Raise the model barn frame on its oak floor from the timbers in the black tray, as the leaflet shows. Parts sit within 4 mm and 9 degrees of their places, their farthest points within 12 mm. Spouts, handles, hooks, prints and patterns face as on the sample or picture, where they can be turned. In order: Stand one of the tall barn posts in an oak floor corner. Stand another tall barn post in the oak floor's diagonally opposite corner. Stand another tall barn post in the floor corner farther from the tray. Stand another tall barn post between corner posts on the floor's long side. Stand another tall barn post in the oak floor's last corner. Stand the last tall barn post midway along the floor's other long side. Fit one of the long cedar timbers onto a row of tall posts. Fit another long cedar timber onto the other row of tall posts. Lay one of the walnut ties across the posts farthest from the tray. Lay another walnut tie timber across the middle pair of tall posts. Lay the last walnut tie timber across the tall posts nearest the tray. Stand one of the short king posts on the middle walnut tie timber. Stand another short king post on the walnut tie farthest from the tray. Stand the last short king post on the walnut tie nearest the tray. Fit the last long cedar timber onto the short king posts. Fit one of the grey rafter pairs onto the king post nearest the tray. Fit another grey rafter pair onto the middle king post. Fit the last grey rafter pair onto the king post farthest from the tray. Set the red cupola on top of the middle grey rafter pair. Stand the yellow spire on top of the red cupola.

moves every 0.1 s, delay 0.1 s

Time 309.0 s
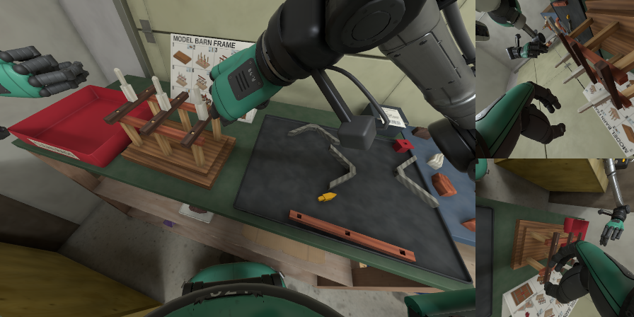C551 R502545312507569572409535476026t515526624i524567625m506567625r490540566l479539560e592540289 L409538338543502590410500543026t515474625i524432626m506432625r490460567l478461559e380567232

R532500489474489490500
R533501487475488490500
R536503485475488490500
R539506483476487490500e514495489
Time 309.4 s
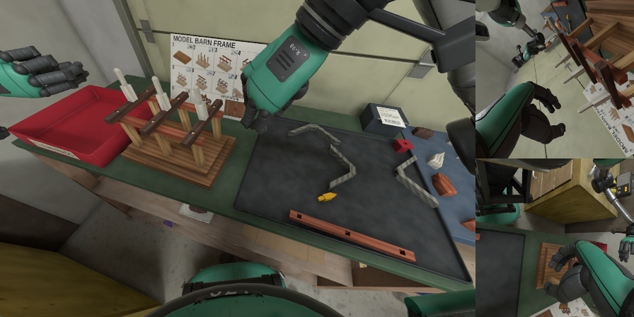C551 R516545306507589545420533449026t515526624i524567625m506567625r490540566l479539560e596539286 L409538338543502590410500543026t515474625i524432626m506432625r490460567l478461559e380567232

R543509480477486490500e521491483
R545512477478486490500e526489478
R546516474481487492500
R546519472484488494500
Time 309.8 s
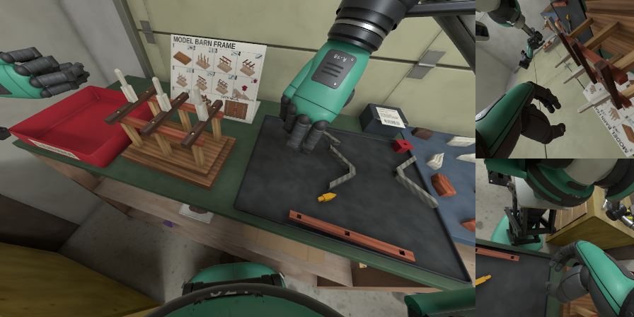C551 R533550296513597519436522426026t515526624i524567625m506567625r490540566l479539560e604537280 L409538338543502590410500543026t515474625i524432626m506432625r490460567l478461559e380568232

R544524472487488495500
R542529472489489496500
R538535474490490497500
R534540476491491497500
